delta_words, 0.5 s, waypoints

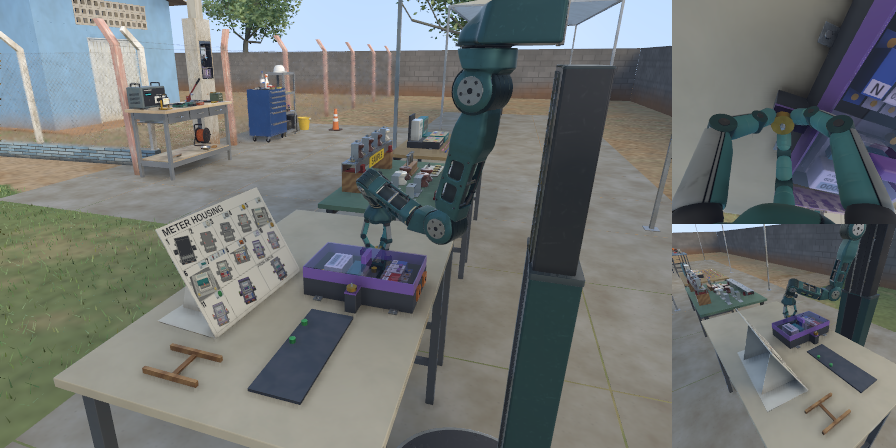R 136 569 1350, 1 100 1, -52 1 -85, 21, tips 0 -20 151, 15 9 151, -16 9 151. Base. Camera 646, 0 34 94, 100 0 0

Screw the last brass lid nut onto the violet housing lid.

R right 1 near 1 cw 4 close 15t500516492i483487489m517487489 B500500500
